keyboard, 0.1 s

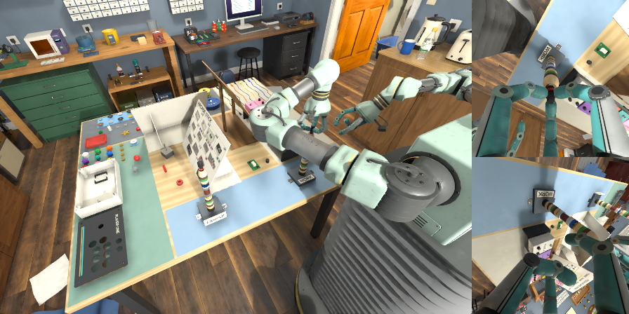R 421 599 754, -66 75 0, -75 -66 0, 50, tips 0 28 103, 31 17 147, -31 17 147. L 279 566 717, 0 100 0, -100 0 -1, 13, tips 0 15 133, 12 -6 132, -13 -6 132. Base. Camera 857, -4 70 71, 100 5 0

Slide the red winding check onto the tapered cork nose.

R> x1 L> f1 x13
